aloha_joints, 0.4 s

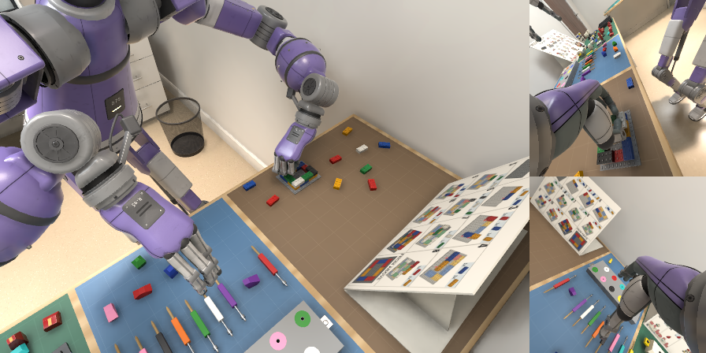R joints 69 62 -34 143 -129 97 -119, 419 -206 225, 0 0 -100, 100 0 0, 96, tips 15 -12 123, 21 106 124, 4 106 125, -13 107 122. L joints 56 57 -47 106 92 -68 -68, 388 186 27, 1 0 -100, 13 99 0, 3, tips 18 -33 106, 19 -59 107, 7 -44 73, -10 -40 65. Torso joints 404. Base. Camera 658 -331 655, -37 55 -75, 85 52 -4
[0.981, 1.002, -0.818, 1.858, 1.607, -1.191, -1.180, 0.03, 0.018, -0.033, 0.106, 0.019, -0.059, 0.107, 0.007, -0.044, 0.073, -0.010, -0.040, 0.065, 1.209, 1.083, -0.592, 2.502, -2.255, 1.687, -2.085, 1.00, 0.015, -0.012, 0.123, 0.021, 0.106, 0.124, 0.004, 0.106, 0.125, -0.013, 0.107, 0.122, 0.404, 0.000, 0.000, 0.000]

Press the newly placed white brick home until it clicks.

[1.055, 0.930, -0.852, 1.774, 1.649, -1.358, -1.374, 0.03, 0.017, -0.033, 0.107, 0.018, -0.060, 0.108, 0.006, -0.043, 0.074, -0.010, -0.040, 0.067, 1.208, 1.084, -0.591, 2.501, -2.254, 1.685, -2.086, 1.00, 0.015, -0.012, 0.123, 0.021, 0.106, 0.124, 0.004, 0.106, 0.125, -0.013, 0.107, 0.122, 0.404, 0.000, 0.000, 0.000]
